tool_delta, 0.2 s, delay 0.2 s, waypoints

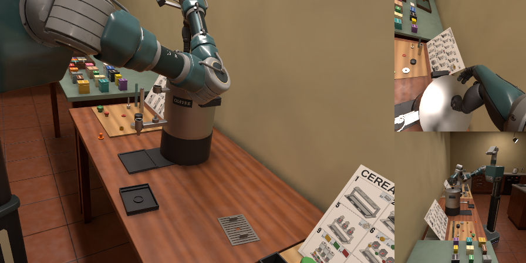R -5 239 1111, 1 100 0, 21 -1 98, 53, tips 15 13 124, 24 81 125, 6 81 125, -10 40 66, -21 39 60. Base. Camera 656, 5 45 89, 99 -12 0

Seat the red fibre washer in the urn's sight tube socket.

R500500501499500500501t500499500i500501499m500500500r500500499l500500500 B507580461
